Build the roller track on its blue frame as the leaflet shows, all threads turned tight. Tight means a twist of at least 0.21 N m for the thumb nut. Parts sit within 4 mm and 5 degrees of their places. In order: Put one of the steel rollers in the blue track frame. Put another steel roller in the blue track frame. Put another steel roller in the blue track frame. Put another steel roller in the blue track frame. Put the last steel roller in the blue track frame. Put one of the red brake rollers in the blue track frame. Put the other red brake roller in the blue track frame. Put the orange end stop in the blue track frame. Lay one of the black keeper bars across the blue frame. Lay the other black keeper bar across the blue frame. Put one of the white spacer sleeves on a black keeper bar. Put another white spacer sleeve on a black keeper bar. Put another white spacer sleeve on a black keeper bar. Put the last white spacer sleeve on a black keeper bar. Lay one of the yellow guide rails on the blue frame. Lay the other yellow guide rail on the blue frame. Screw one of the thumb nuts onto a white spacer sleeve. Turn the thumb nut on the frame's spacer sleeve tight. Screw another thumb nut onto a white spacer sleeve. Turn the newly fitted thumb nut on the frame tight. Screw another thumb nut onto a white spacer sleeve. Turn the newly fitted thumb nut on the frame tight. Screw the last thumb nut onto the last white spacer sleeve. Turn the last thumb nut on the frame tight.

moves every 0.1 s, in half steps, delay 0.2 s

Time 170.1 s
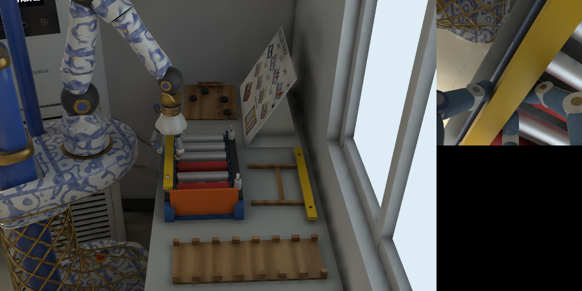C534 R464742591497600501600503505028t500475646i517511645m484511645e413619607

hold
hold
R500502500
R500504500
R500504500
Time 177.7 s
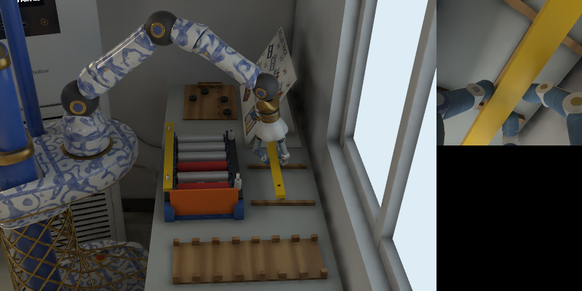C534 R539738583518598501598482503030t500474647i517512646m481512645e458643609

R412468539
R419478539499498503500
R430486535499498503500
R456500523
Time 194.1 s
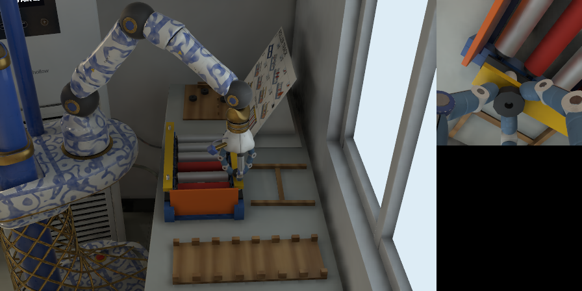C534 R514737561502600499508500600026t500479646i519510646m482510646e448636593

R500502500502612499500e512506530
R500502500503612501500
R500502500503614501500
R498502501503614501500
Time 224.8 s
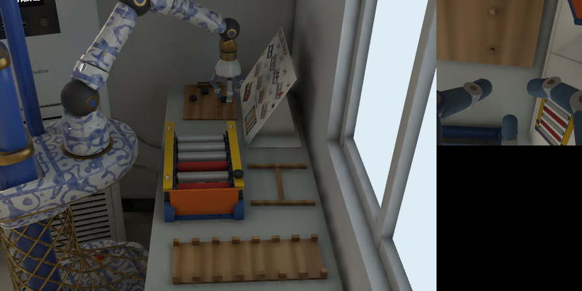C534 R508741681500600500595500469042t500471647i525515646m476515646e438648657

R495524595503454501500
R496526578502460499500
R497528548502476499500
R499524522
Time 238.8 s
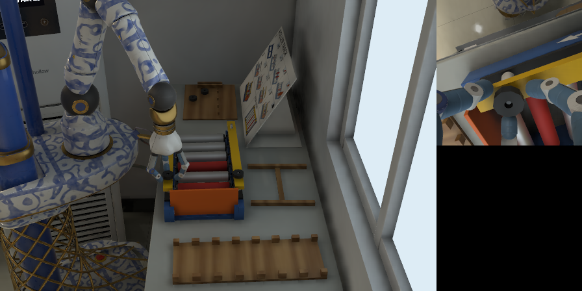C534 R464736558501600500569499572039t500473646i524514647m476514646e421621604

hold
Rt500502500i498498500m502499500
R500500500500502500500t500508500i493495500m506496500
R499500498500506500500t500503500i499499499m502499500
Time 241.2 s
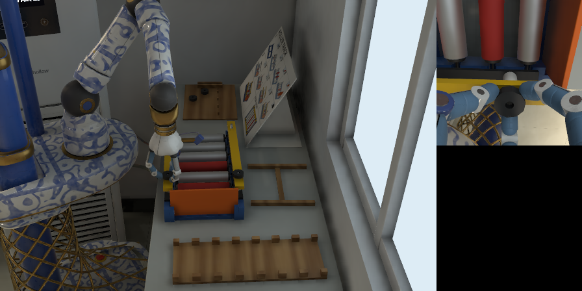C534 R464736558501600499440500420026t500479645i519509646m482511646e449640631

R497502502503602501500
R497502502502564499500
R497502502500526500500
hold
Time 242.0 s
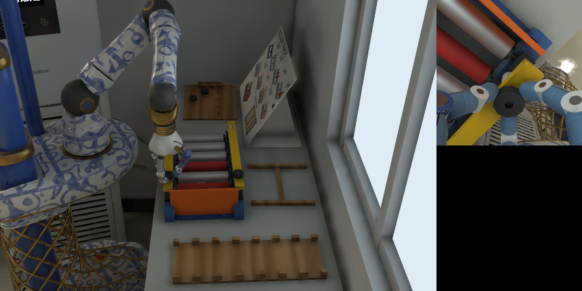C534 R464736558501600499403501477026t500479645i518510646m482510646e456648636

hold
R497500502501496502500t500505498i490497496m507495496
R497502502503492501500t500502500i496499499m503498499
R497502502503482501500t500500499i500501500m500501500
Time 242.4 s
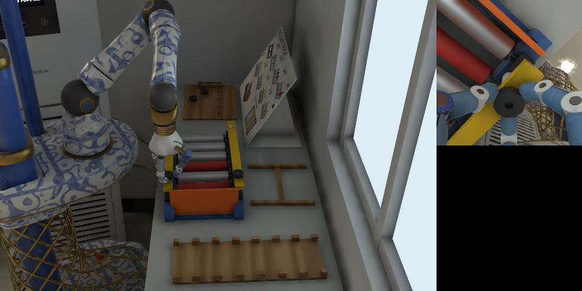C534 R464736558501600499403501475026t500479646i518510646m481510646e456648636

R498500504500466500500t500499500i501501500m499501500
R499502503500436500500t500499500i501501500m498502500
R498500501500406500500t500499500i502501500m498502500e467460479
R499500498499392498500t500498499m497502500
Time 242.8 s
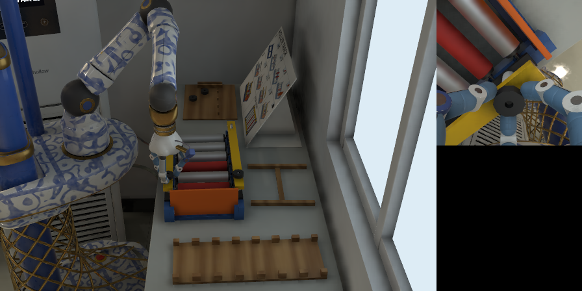C534 R464736558501600500417501445030t500477646i520512646m480511646e453645634

R500498500499390498500m498501500
R500498500499390498500t500499500i501500500
R500498500500390500500e456458463
R501498502500390500500i501501500
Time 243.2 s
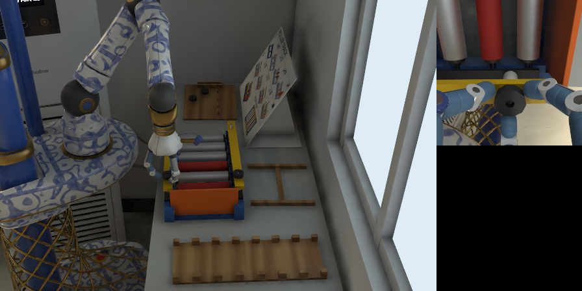C534 R464736558501600500472500404034t500475645i522512646m478512646e444634627

R503498501499390498500t500499501m499501501
R502500499499390498500i501501500
R499500498497390499500t500498500i501501500e462476462
R500498500498390501500t500499500
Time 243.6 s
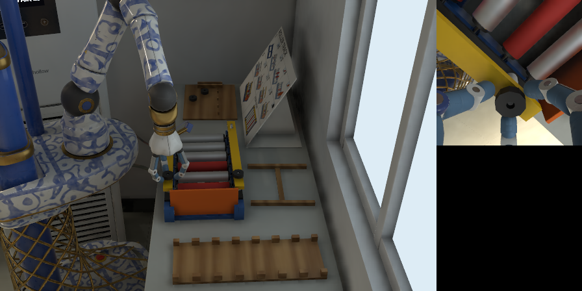C534 R464736558501600500549499413036t500474646i523513646m477513646e434627618

R501498502500390500500t500499500
R500498500500390500500
R499498498500390500500
R500500500498390501500
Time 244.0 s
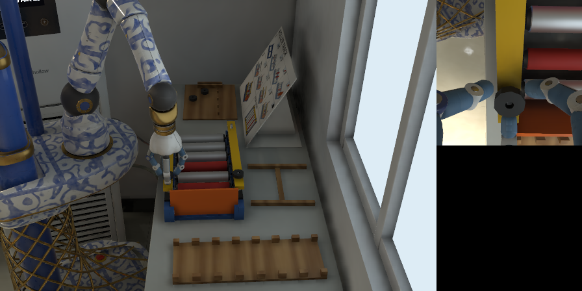C534 R464736558501600500599499485038t500473646i523513646m477513647e427623610

R500500500497390499500
R500500500499392498500
R500498500500398500500
R500498500500434500500
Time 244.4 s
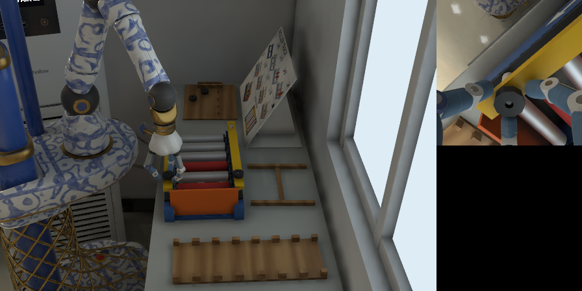C534 R464736558501600500586499551038t500473646i523513646m477513647e422621605

R500500500500474500500
hold
hold
R501500502500502500500t500502500i498499500m503499500
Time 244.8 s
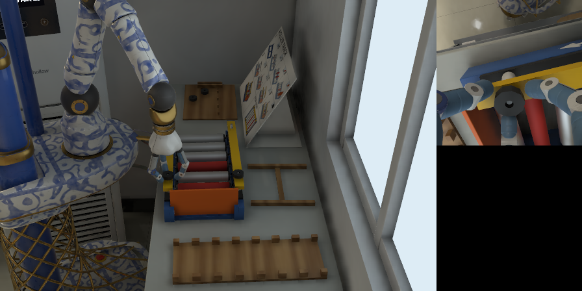C534 R464736558501600500567499574038t500473646i523513646m477513647e421621604

R501500502500504500500t500507500i493496500m505498500
R500500500500506500500t500510500i492495500
R500500500500510500500t500504500i496498500m505497500
R500500500500520500500t500498500i501500500m502498500
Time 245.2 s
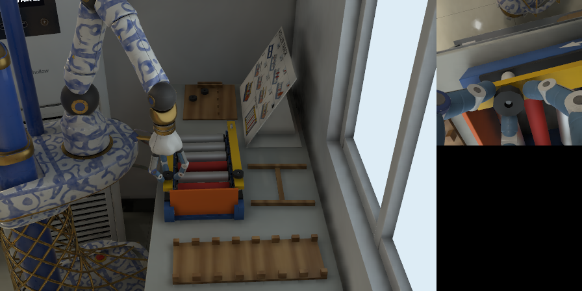C534 R464736558501600500569499572028t500479647i519511647m480512647e421621604

R500500500500536500500t500503499i495497498m504497498e510504510
R500500500501566502500t500508497i491495496m508495496
R500500500501592502500t500506498i493496497m506495497
R500500500500606500500t500506498i493496497m507494496
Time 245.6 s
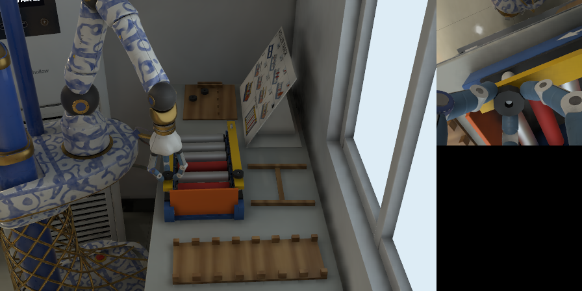C534 R464736558501600500586499551027t500479647i518510647m482512647e423621606

R500500500500610500500t500507497i492496496m508493496
R500500500502610499500i491495496m509493495e525510527
R498500501502610499500t500508497i490494495m510492495
R498500501500610500500i489494495
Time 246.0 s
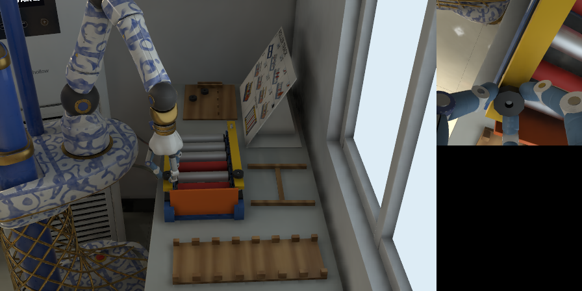C534 R464736558501600500597499476026t500479646i518510646m482512647e427623610

R498500501501610502500e536520539
R498500501501608502500
R498502501500608500500e545530543
R498502501500610500500
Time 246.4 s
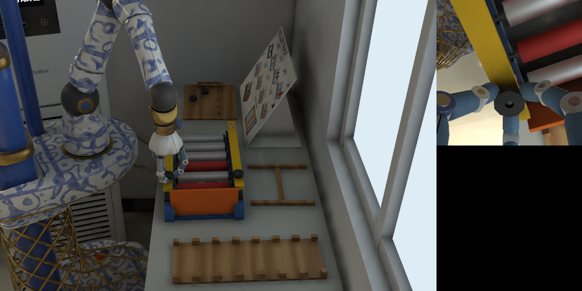C534 R464736558500600500551500414026t500480646i518510646m482512646e434627618

R498502501502610499500
R498502501503610501500
R498502501501610502500e551548540
R499502503501608502500
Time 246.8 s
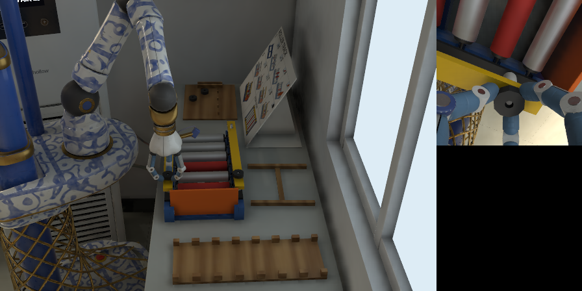C534 R464736558501600500475500403026t500479646i518510646m483512646e443634626

R499502503501610502500
R498502501501610502500e545552530
R498502501501602502500
R498502501500564500500
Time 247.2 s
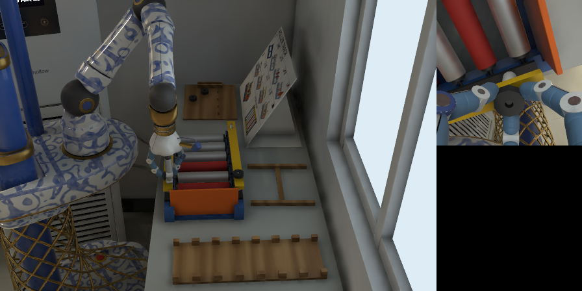C534 R464736558501600500413501450026t500479647i518510646m483512646e453644633

R498502501500526500500t500509496i488495495m508491495
hold
hold
R498502501501496502500t500507497i491496496m506494497
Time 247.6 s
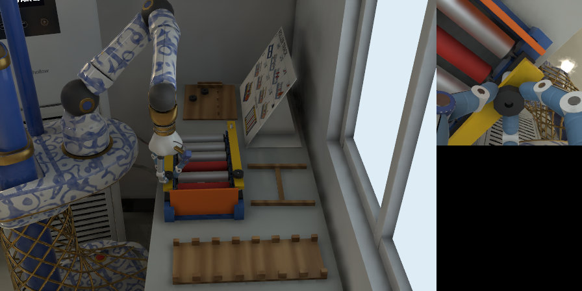C534 R464736558501600499403501477025t500479646i518510646m483512646e455648635

R498502501500492500500t500502499i497498499m502498499
R499502503502482499500t500499500i501500500m500501500
R499502503502468499500t500499500m499501500
R500500500500436500500t500498500i501501500m498501500e481476488
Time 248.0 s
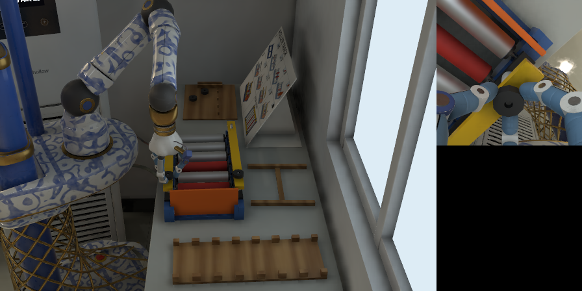C534 R464736558501600500404501472027t500478647i519511647m482512646e455647635

R500500500500406500500t500498500i502500500m497502500
R500500500500392500500t500496500i505501500m496502500
R500500500499390498500t500496500i505501500m496501500
R500498500499390498500i505502500
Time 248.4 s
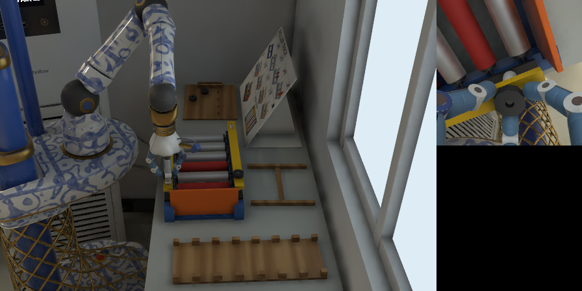C534 R464737558501600500444501417035t500474647i522513647m479514646e449640631

R500498500499390498500t500499500i503501500e455460466
R502498499499390498500i501500500
R503498501498390501500i499500500
R500498500498390501500
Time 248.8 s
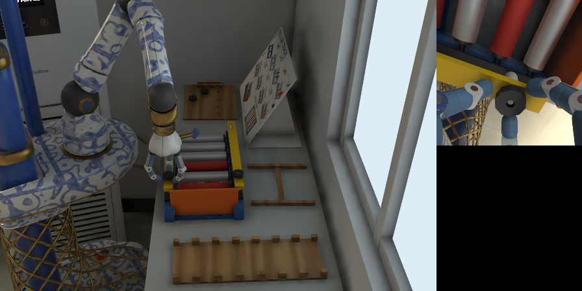C534 R464737558501600500510500401040t500472647i525514647m477514646e439631623

R500500500500390500500
R500500500500390500500e464478461
R500498500499390498500
R500498500499390498500
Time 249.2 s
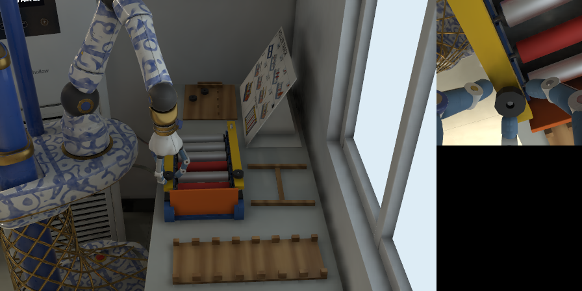C534 R464737558501600500579500438039t500472647i524514647m477514646e430625614

R500498500500390500500
R502500499498390501500
R500500500498392501500
R500498500500392500500
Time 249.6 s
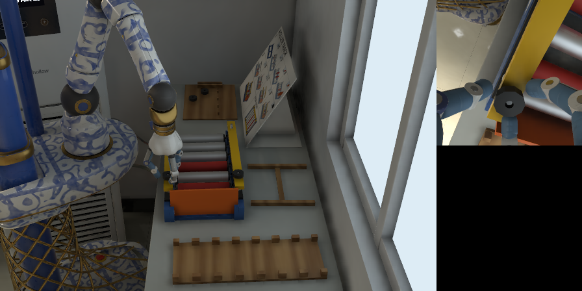C534 R464737558501600500597499523039t500472647i524514647m477514646e424622607

R500498500500398500500
R500500500500434500500
R500500500500474500500
hold
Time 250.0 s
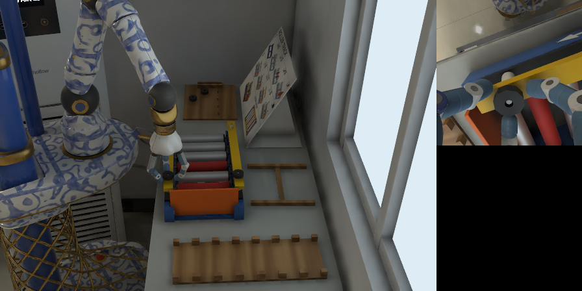C534 R464736558501600500569499572039t500472647i524514647m477514646e421621604

hold
Rt500503500i498499500m502499500
R500502500500504500500t500509500i493496500m507496500
R500502500500506500500t500502500i498499500m501499500
R500500500500510500500t500505498i494496498m506496498
R500500500500520500500t500507497i491495496m509495496e505500509
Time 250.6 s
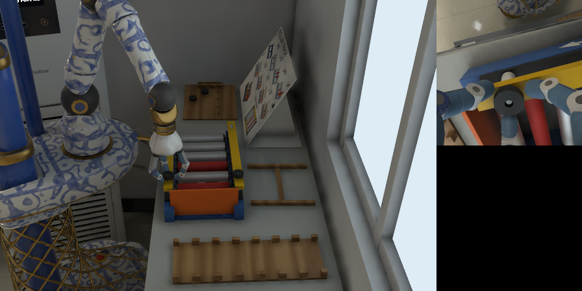C534 R464737558501600500569500572031t500477647i521512647m480512646e422621604

R500500500500536500500t500505498i495497498m505497498
R500500500500566500500i495498498m505497498
R498500501500592500500t500505498i494497498m505496498
R498500501500606500500t500506498i493497497m506495497e516506521
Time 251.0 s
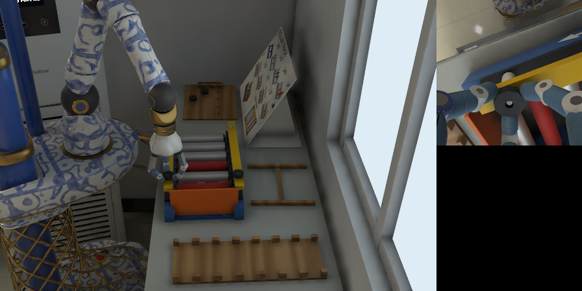C534 R464737558501600500587499550027t500478646i519510646m482511646e423622606

R500500500502608499500i492497497m507494497
R500500500502610499500t500507497i491496496m508493496
R500500500501610502500e530512531
R498500501501608502500
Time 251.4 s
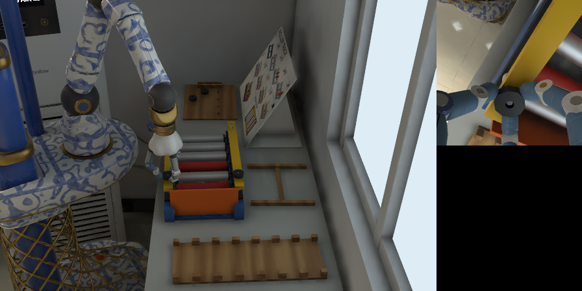C534 R464737558501600500597499475026t500478646i518510646m482511646e426623610

R500500500500608500500e537520541
R498500501500608500500
R500500500500608500500
R498500501502610499500e544532541
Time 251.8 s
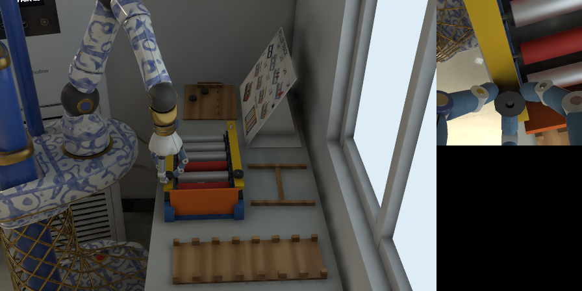C534 R464737558501600500559499419026t500479646i519510646m482511646e434627618

R498500501503610501500
R498502501501608502500
R498502501501608502500
R498500501501608502500
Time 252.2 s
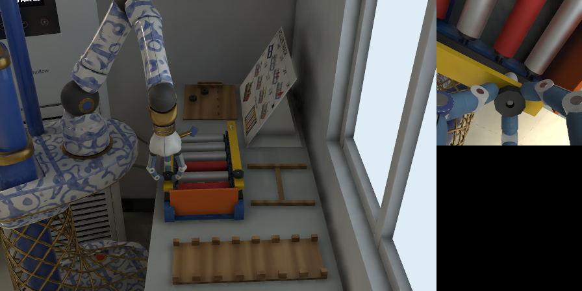C534 R464737558501600500475500403026t500479646i519510645m483511645e444634627

R498502501501608502500e547552533
R498502501500610500500
R498502501500602500500
R497502499501566502500
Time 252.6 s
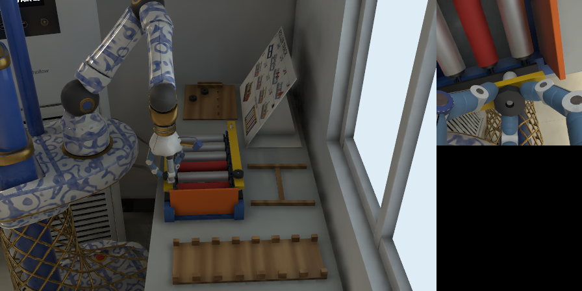C534 R464737558501600500419500441026t500478646i519510645m483510645e453644634

hold
R498500501500504500500
R498500501
hold
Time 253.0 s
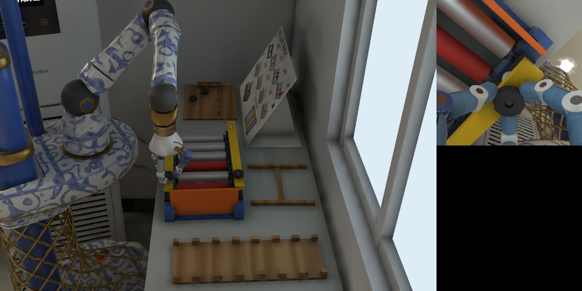C534 R464737558501600500403501477026t500478646i519510645m483510645e455648635

Rt500506498i492498497m505496497
R498500501500496500500t500502499i497499499m502499499
R498500501500494500500t500499500i501500500m499500500
R498500501500484500500t500499500i501501500m499501500
R498502501500468500500t500498500i502501500m498501500
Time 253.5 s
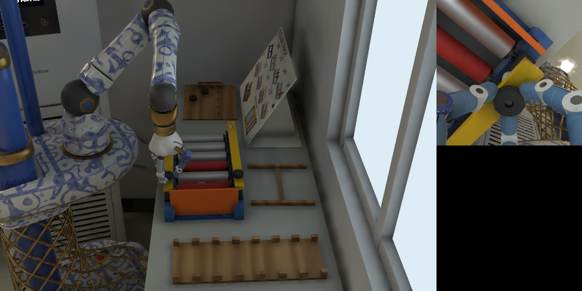C534 R464736558501600499403501475027t500477646i519510645m482510645e455647635

R500500500500436500500t500498500i502501500m498502500e482474485
R500498500500406500500i502501500m498501500
R502498499500392500500
R500500500500390500500m499501500
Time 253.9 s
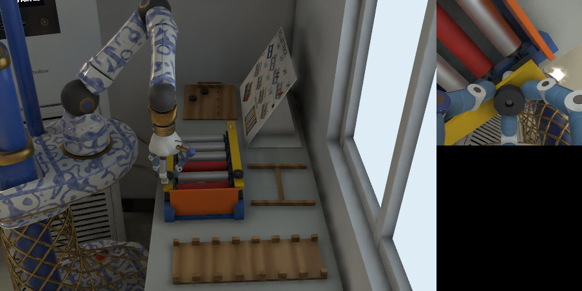C534 R464737558501600500423500437033t500475646i522511646m480512645e451642632

R500500500499390498500m499501500e456458468
R500498500499390498500t500499500i500501500m498501500
R500498500500390500500
R502498499500390500500
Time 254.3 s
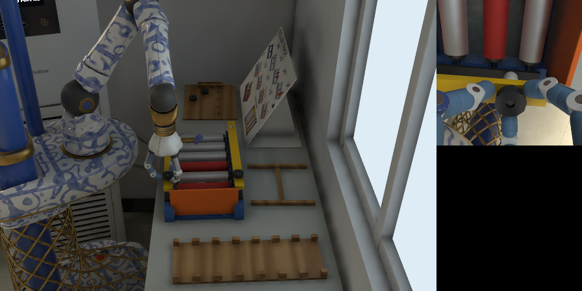C534 R464737558501600500491500400035t500474646i522512646m479513645e442633625

R502498499499392498500t500499500i501501501m499501501
R500498500499392498500m499501501e459474461
R500498500498390501500
R500500500498390501500
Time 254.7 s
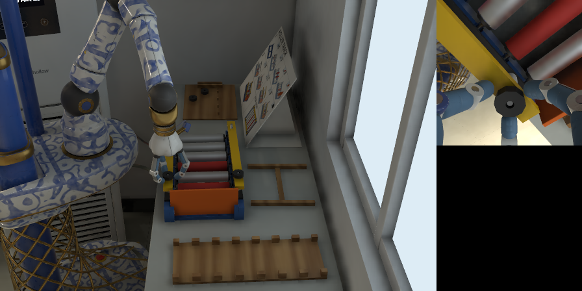C534 R464737558501600500565499424038t500473646i523513646m477514646e432626616

R500500500499390498500
R499498498500392500500
R500498500500392500500
R500500500500390500500
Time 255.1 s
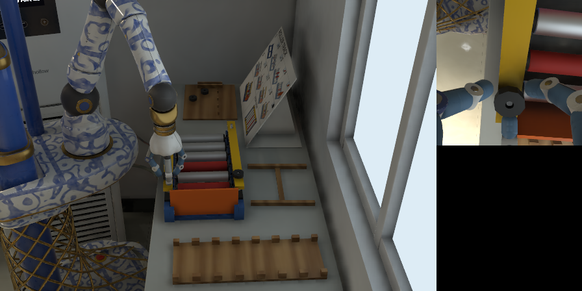C534 R464737558501600500599499483038t500473646i523513647m477514646e425622609

R500500500500390500500
R500498500497398499500
R502498499497434499500
R500500500500474500500
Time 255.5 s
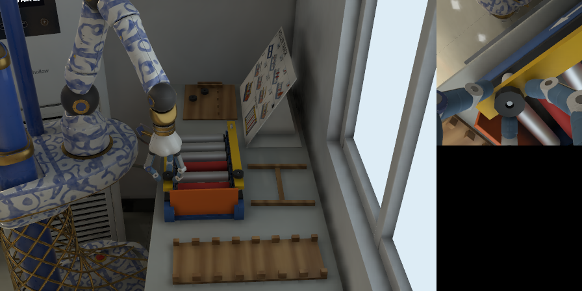C534 R464737558501600500581499558038t500473646i523513647m477514646e422621604

hold
hold
R499498503500502500500t500502500i498499500m502499500
R501500502500504500500t500508500i496498500m507496500
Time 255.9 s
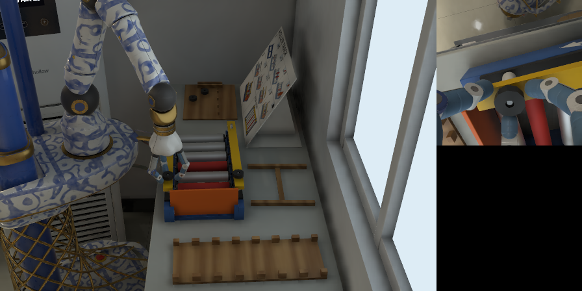C534 R464737558501600500568499573038t500473646i523513647m477514646e421621604

R500500500500506500500t500510500i496498500m508495500
R500500500500510500500t500504500i496498500m504497500
R500500500500520500500t500498500i496498500m499500500e505502509
R500500500500536500500t500503499i498499499m503497498
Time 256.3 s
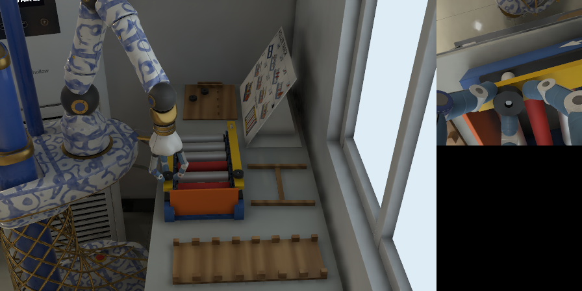C534 R464737558501600500571499570028t500479647i520512647m481511647e421621604

R500500500500566500500t500507498i494497497m508495497
R500500500502592499500t500509497i492496496m510494496
R498500501502606499500m509493496e519506521
R498500501501608502500t500508497i491495496m509492495
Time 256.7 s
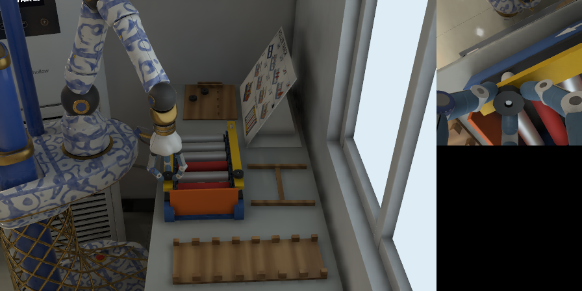C534 R464737558501600500591499542026t500479647i519511646m483512647e423622606

R501500502501610502500t500509496i490494495m510491494
R500500500502610499500m511490494
R498500501502608499500
R498500501501608502500e536520539
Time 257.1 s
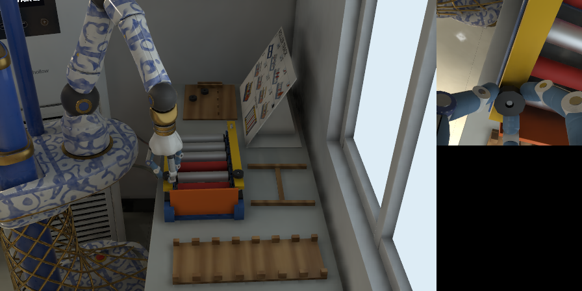C534 R464737558501600500590499456025t500480646i518511646m483512646e428624612

R499500503501608502500
R499500503500610500500
R498500501500610500500e545532543
R498500501501608502500
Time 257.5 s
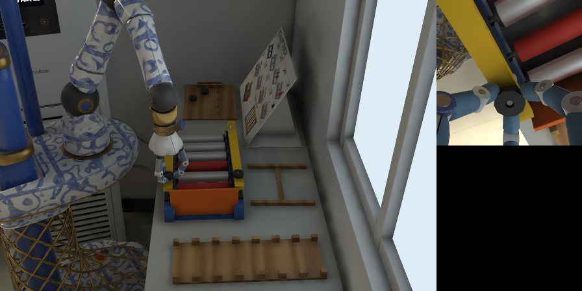C534 R464737558501600500542499409025t500480646i518511646m483512646e436628620

R498500501503608501500
R498500501502608499500e547544538
R498502501500610500500
R499502503501610502500i488495495m508490495
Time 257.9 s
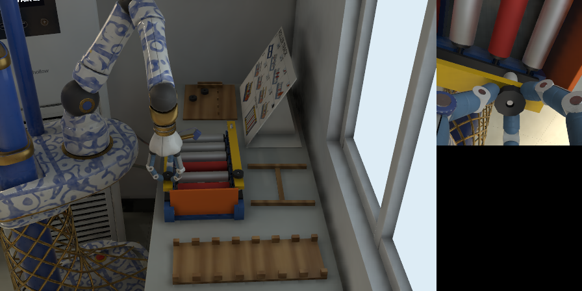C534 R464737558501600500465501406025t500480646i519510646m484512646e446636628

R498502501501608502500
R498502501501602502500
R498500501501566502500
hold
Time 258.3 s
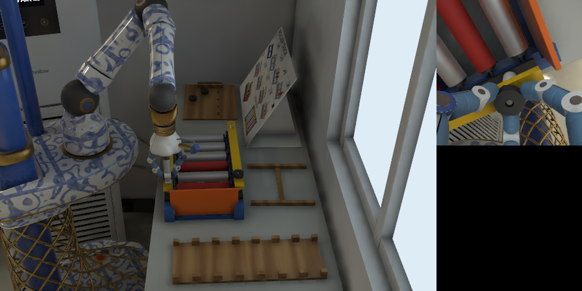C534 R464737558501600500409501458025t500479646i519510646m484512646e454646634

R498502501500504500500
Rt500510496i489496496m508490495
hold
Rt500508497i492497497m506493496
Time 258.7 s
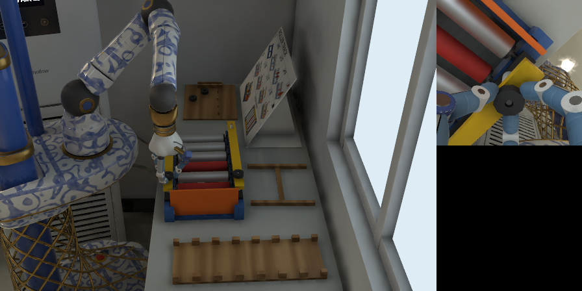C534 R464737558501600500403501477025t500479646i519510646m484511646e455647635

R498500501500496500500t500503499i497499499m502497499
R498500501500492500500t500499500i501500500m499500500
R498502501500482500500t500499500i501501500m499501500e499498498
R498502501500468500500t500498500i501501500m498501500
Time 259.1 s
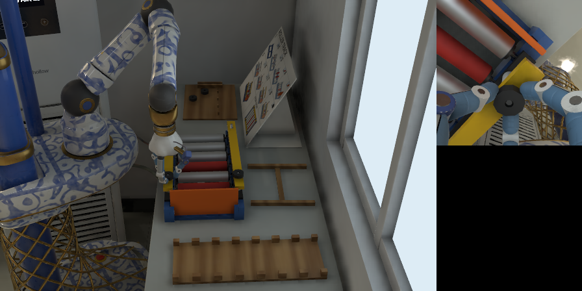C534 R464736558501600500403501476027t500479647i519510646m483512646e455647635

R500500500500436500500t500498500i502501500m498501500
R500500500500408500500t500495499i505502500m495503500
R500500500500392500500i505502500m495502500
R500498500500390500500i505502500m496501500e457454469
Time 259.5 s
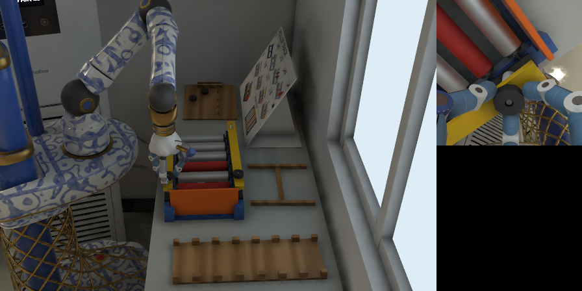C534 R464737558501600500422501437033t500475647i521512646m480513646e451642632

R500498500499390498500t500499500i504502500
R500498500499392498500i500500501
R500498500500390500500
R502500499500390500500i498499500e459468461
